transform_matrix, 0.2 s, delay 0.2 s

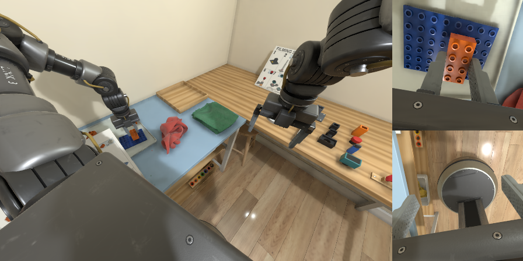R 457 -12 263, 0 0 -100, 0 -100 0, 110. L 322 568 53, 0 0 -100, 91 -41 0, 30. Base. Camera 117 43 570, 57 36 -74, 54 -84 0
right matrix: 1.000 0.000 0.000 0.457 0.000 -1.000 0.000 -0.012 0.000 0.000 -1.000 0.263; gripper: 0.110
left matrix: 0.408 0.913 -0.001 0.322 0.913 -0.408 -0.005 0.568 -0.004 0.001 -1.000 0.053; gripper: 0.030
base: 0.000 0.000 0.000

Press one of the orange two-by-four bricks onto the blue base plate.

left matrix: 0.408 0.913 0.000 0.323 0.913 -0.408 -0.005 0.569 -0.005 0.002 -1.000 0.045; gripper: 0.000
